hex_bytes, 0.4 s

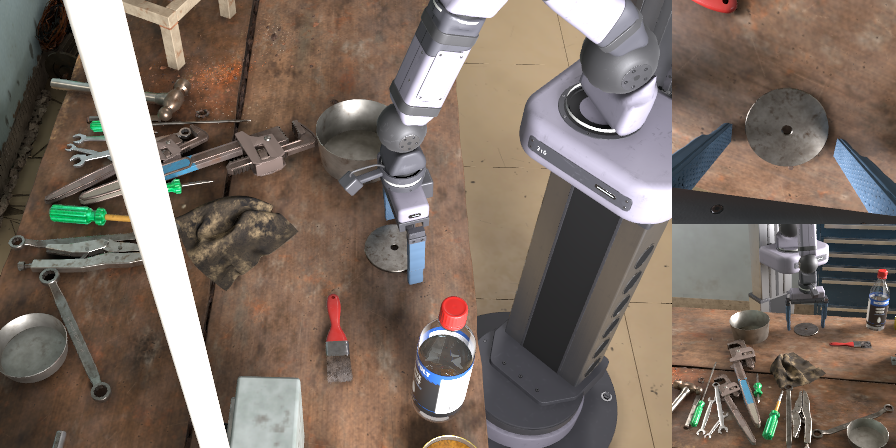R 108 1091 852, 7 100 2, -23 0 97, 128. Camera 1104, 0 77 63, 100 0 0

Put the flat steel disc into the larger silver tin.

8868107F4800800800000
